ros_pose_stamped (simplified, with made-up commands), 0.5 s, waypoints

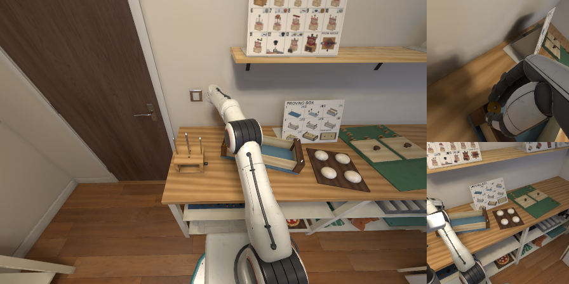R 820 35 1009, 1 1 -100, 30 -96 0, 20, tips 22 42 177, 34 83 178, 9 83 177, -14 61 80, -31 59 72. Base. Head 0 44. Camera 26 157 1615, 72 0 -70, 0 -100 0
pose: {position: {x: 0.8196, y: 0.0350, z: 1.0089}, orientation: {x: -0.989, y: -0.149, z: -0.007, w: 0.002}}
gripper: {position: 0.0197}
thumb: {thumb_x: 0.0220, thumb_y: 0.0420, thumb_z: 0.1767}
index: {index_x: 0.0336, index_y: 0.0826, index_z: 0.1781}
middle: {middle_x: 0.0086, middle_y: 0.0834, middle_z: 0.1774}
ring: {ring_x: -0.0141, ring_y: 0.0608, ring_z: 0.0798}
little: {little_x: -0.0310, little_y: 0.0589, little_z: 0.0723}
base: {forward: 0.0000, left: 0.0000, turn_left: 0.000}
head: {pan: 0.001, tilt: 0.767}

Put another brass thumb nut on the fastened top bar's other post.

pose: {position: {x: 0.8176, y: 0.0350, z: 1.0149}, orientation: {x: -0.987, y: -0.163, z: 0.000, w: 0.002}}
gripper: {position: 0.0269}
thumb: {thumb_x: 0.0218, thumb_y: 0.0380, thumb_z: 0.1769}
index: {index_x: 0.0336, index_y: 0.0867, index_z: 0.1786}
middle: {middle_x: 0.0087, middle_y: 0.0878, middle_z: 0.1778}
ring: {ring_x: -0.0143, ring_y: 0.0611, ring_z: 0.0795}
little: {little_x: -0.0302, little_y: 0.0585, little_z: 0.0728}
base: {forward: 0.0000, left: 0.0005, turn_left: 0.000}
